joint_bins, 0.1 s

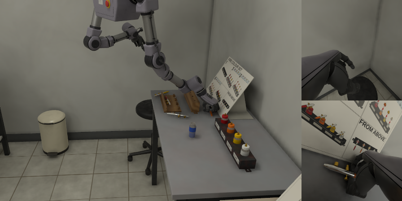R joints 1 6 52 -44 -37 87, 407 -406 -3, 3 -2 -100, 58 -81 3, 7, tips 15 30 108, 22 61 110, 5 43 74, -11 40 66, -27 38 59. L joints -23 1 124 -14 -58 63, 388 300 253, 36 -30 -88, -64 -77 0, 28, tips 15 -17 125, 23 -76 126, 5 -43 74, -11 -40 66, -27 -38 59. Torso joints 718. Base. Camera -854 -1513 826, 53 74 -42, 81 -58 1

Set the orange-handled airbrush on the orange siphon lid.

128 128 128 128 128 128 8 128 128 128 128 127 128 128 128 128 128 128 128 128 128 128 128 128 128 128 128 128 74 128 128 128 128 128 128 128 128 128 128 128 128 128 128 128 128 128 128 128
